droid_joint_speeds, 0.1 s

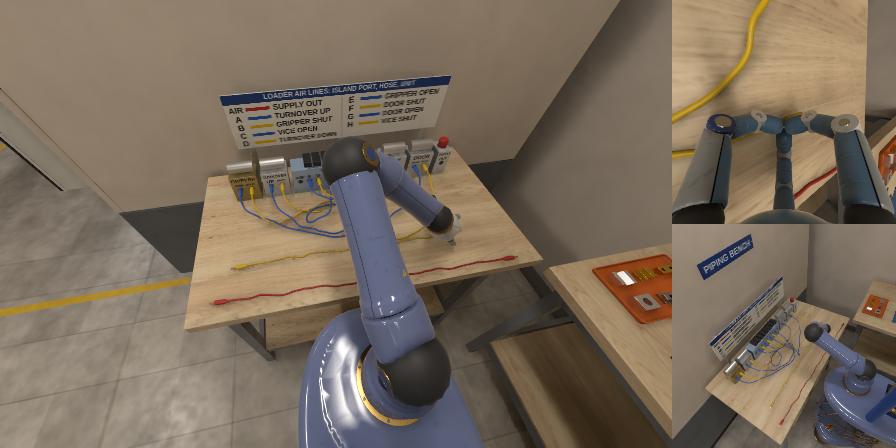R joints -14 55 -57 126 -43 -23 153, 435 -343 19, 30 -57 -77, -59 -74 32, 3, tips 0 -10 133, 8 5 132, -8 5 133. Torso joints 542. Base. Head -12 52. Camera 14 135 710, 60 -13 -79, -21 -98 0

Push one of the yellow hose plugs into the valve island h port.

[0.10, -0.15, 0.15, -0.09, -0.13, 0.30, 0.15, 0.94, 0.000, -0.039, 0.001, 0.034, 0.018, 0.010, -0.029, 0.019, 0.005, 0.001, 0.000, 0.000, 0.00, 0.00, 0.00]
